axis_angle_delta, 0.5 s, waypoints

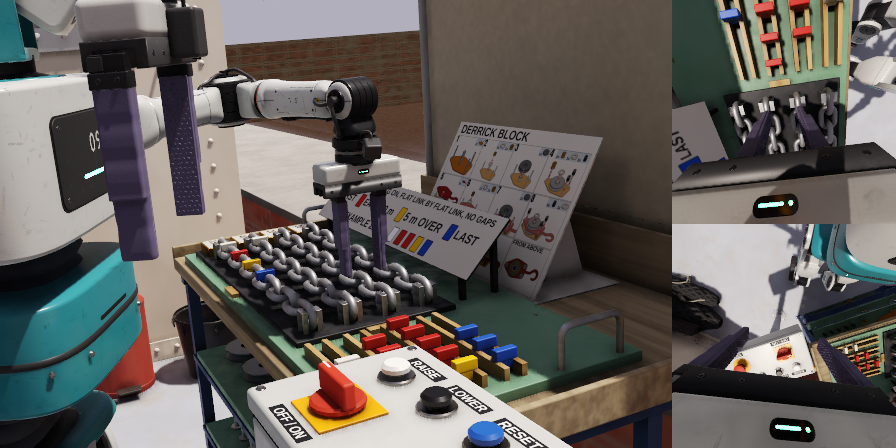R 289 -235 329, 0 0 -100, 0 100 0, 128. L 412 328 112, -1 1 -100, -88 -47 0, 48. Base. Camera 470 -797 454, -8 97 -24, 99 7 -8

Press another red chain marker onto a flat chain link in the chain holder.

right position: 0.0 0.0 0.0; rotation: 0.92 0.40 0.05 0.1
left position: 4.8 -7.5 -2.1; rotation: -0.58 -0.81 -0.08 0.5
base: 0.0 0.0 0.0
